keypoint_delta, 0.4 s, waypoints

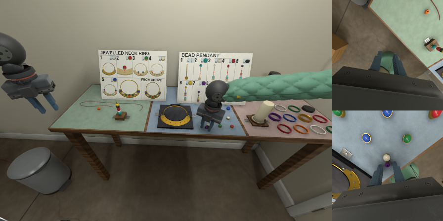R 200 474 418, 0 100 0, 83 0 -56, 28. L -447 308 366, 0 100 0, 89 0 45, 30. Head 7 41. Camera 488, 0 66 75, 100 0 0

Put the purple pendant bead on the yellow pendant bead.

R500500499517500489484500512 L500500500501500500500500500
